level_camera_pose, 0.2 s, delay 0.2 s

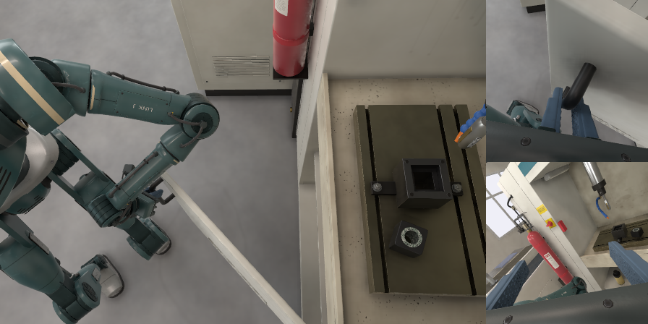R -352 352 114, 84 7 54, 49 32 -81, 110. L -310 987 342, 28 83 49, 87 0 -49, 14. Camera 1669, -6 92 39, 100 7 0
R412588279584507554549532419110 L423747335528583549587500451014

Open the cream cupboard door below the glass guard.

L423747336528583548587499451054
